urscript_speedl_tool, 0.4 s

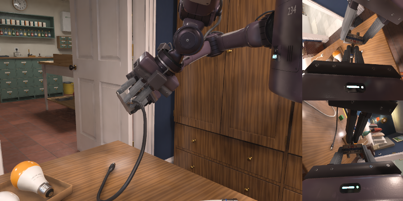R -62 132 657, -43 29 -85, -50 -87 -4, 54. L -51 126 622, -67 72 17, 74 63 23, 11. Base. Camera 294, 0 20 98, 100 -1 0

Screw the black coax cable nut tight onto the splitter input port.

speedl(in_tool([0.000, 0.000, 0.000, 0.00, 0.00, 0.00]), a=5) # right
rq_move(162) # right
speedl(in_tool([0.002, 0.000, -0.001, 0.15, 0.00, 0.13]), a=5) # left
rq_move(237) # left
set_base([0.000, 0.000, 0.000])
